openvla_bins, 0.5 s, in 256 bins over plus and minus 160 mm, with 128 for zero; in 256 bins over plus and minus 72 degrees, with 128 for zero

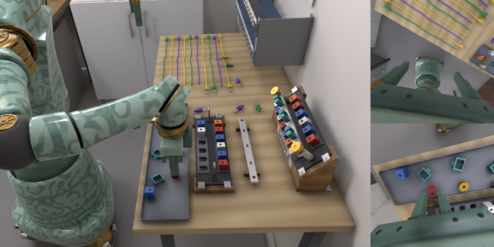R -26 105 747, 3 75 66, -1 -66 75, 26. L -167 -368 1018, 4 74 67, 27 63 -72, 110. Camera 625, -4 -74 -67

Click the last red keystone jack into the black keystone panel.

129 135 134 128 128 128 59 128 128 128 128 128 128 255
